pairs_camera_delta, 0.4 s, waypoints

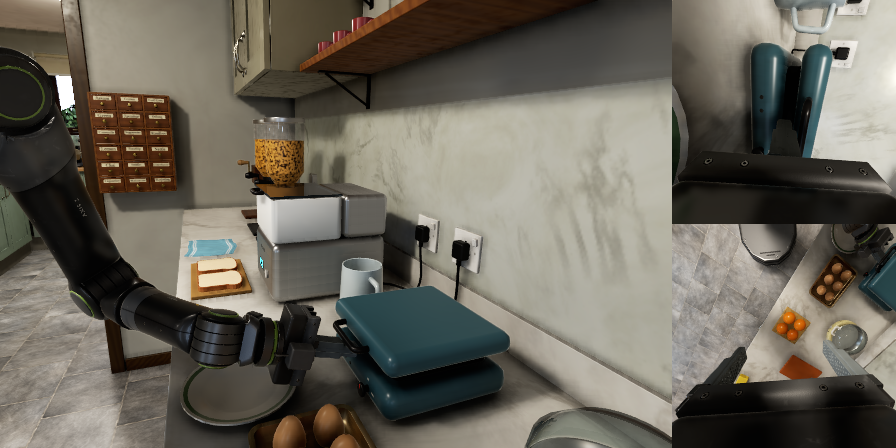R -46 -98 81, -2 97 23, 51 -19 84, 110. L 21 202 610, 90 20 39, 27 -95 -13, 0. Camera 405, 2 -97 -23

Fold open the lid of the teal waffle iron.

R: position x=+0 y=+0 z=+0 | L: position x=+5 y=+1 z=+2 grip=+20
